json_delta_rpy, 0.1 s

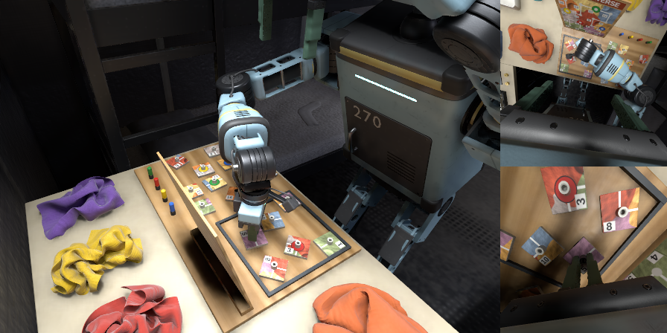R 496 -12 39, 0 0 -100, 71 70 0, 12. L 432 -19 479, 0 0 -100, 0 -100 0, 110. Base. Camera 786 416 637, -43 -67 -61, -84 54 1

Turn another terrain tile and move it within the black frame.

{"right": {"position": {"x": -2.4, "y": 0.1, "z": 6.1}, "rotation": {"roll": 0.0, "pitch": 0.1, "yaw": -2.5}, "grip": 0.06}}
